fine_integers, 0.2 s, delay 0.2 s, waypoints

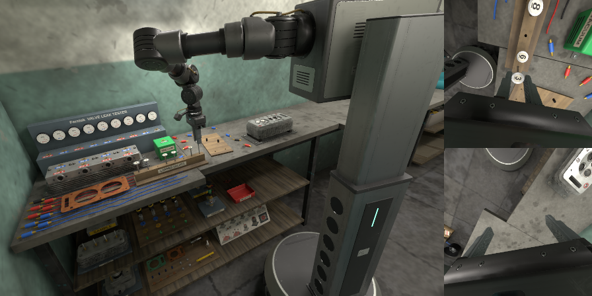R 450 -260 1102, 0 0 -100, 48 88 0, 110. L 334 504 919, 0 0 -100, 97 25 0, 26. Base. Camera -598 596 1341, 87 -19 -45, -24 -97 -6
45036,-26024,110240,-7712,-30416,-14,11000,33383,50409,91905,-19192,-24856,-19,2572,0,0,0

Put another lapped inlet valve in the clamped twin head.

44972,-26057,110287,-7501,-30517,25,11000,33781,49297,95271,-19188,-24850,-34,0,38,0,-6
